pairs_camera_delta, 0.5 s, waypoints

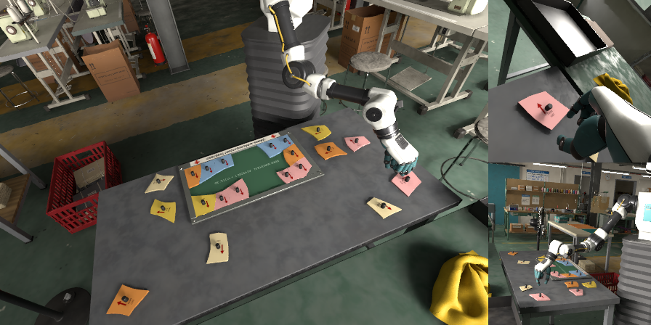R 496 21 822, 12 68 72, 66 48 -57, 19, tips 15 23 124, 15 71 125, 6 43 74, -10 40 66, -21 39 59. Base. Camera 737, -13 -68 -72

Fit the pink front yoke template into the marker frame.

position x=+57 y=+19 z=+6 rotation rx=-1.6 ry=-9.1 rz=-9.6 grip=-1 thumb thumb_x=+0 thumb_y=+0 thumb_z=+0 index index_x=+0 index_y=+0 index_z=+0 middle middle_x=+0 middle_y=+0 middle_z=+0 ring ring_x=+0 ring_y=+0 ring_z=-1 little little_x=+0 little_y=+0 little_z=+0 | base forward=+0 left=+0 turn_left=+0.0
